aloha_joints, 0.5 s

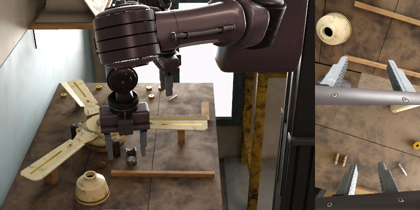R joints 91 67 -124 136 -65 -23 -49, 269 -236 94, -1 1 -100, 39 -92 -1, 35. L joints 105 45 -123 128 -65 -6 -91, 346 167 143, 1 -1 -100, -98 -18 0, 67. Torso joints 800. Base. Camera 196 1172 861, 6 -86 -50, -100 -5 -3
[1.828, 0.784, -2.153, 2.237, -1.136, -0.101, -1.582, 0.61, 1.582, 1.166, -2.160, 2.371, -1.137, -0.395, -0.853, 0.32, 0.800, 0.000, 0.000, 0.000]

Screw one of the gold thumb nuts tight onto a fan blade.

[1.826, 0.784, -2.154, 2.233, -1.135, -0.101, -1.587, 0.61, 1.576, 1.561, -2.136, 2.172, -1.093, -0.304, -1.729, 0.32, 0.800, 0.000, 0.000, 0.000]
